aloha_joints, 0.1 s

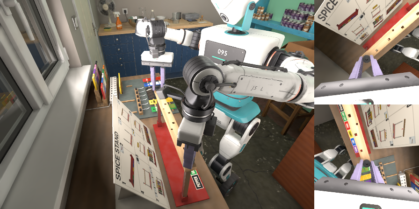R joints 107 33 -86 102 107 -100 -149, 423 -124 257, 0 0 -100, 64 -77 1, 27. L joints 104 27 -88 56 95 -103 149, 592 240 258, 1 0 -100, -87 -49 0, 28. Torso joints 353. Base. Camera 826 418 664, -47 -65 -60, -80 60 -3
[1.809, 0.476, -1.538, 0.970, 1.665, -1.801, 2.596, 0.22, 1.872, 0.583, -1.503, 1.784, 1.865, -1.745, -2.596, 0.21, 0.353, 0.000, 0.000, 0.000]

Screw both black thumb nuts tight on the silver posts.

[1.806, 0.476, -1.531, 0.970, 1.661, -1.804, 2.491, 0.00, 1.877, 0.583, -1.510, 1.784, 1.868, -1.741, -2.493, 0.00, 0.353, 0.000, 0.000, 0.000]
